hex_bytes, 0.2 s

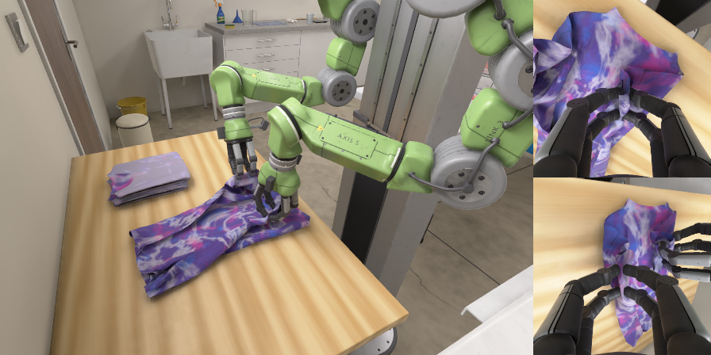R -55 443 661, 17 89 -42, 35 -45 -82, 0, tips 19 -8 144, 18 8 144, -18 8 144, -18 -8 143. L 21 480 549, -11 99 9, 82 14 -55, 0, tips 18 10 144, 18 -7 143, -18 -8 144, -18 8 144. Base. Camera 518, 1 57 82, 100 -1 0

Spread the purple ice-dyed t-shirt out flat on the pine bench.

800800800800800800FFF8008008008008008008008008008008008007E481379E80C850821FFF800800800800800800800800800800800800800800800
